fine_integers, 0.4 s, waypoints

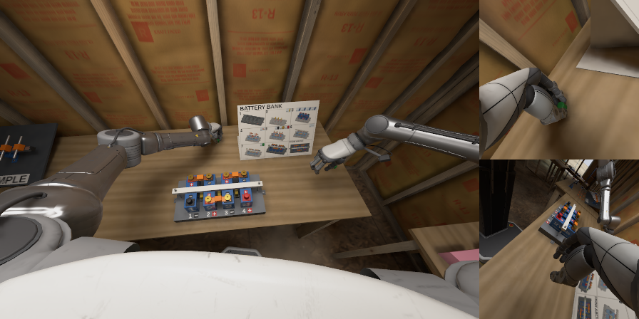R 503 -303 193, 0 0 -100, -20 98 0, 28, tips 15 28 134, 26 72 136, 7 73 135, -11 44 71. L 766 199 31, 0 0 -100, -94 34 0, 11, tips 16 -36 134, 26 -62 136, 7 -64 135, -11 -43 68. Base. Head 5 55. Camera 129 5 761, 57 5 -82, 9 -100 0
50297,-30303,19266,-3157,31233,53,2823,1485,2821,13447,2558,7245,13560,656,7281,13530,-1057,4377,7113,76587,19857,3099,-17989,25725,41,1110,1612,-3570,13403,2599,-6205,13598,673,-6396,13503,-1071,-4340,6800,0,0,0,929,9614

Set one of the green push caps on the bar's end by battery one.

50236,-30267,19307,-3156,31230,29,2791,1495,2812,13425,2513,7209,13516,654,7277,13534,-1059,4375,7122,69925,21861,8095,-16812,26572,14,0,1712,-4570,13099,2474,-5492,13381,677,-5980,13303,-1071,-4446,6301,-1,6,-4,949,9615
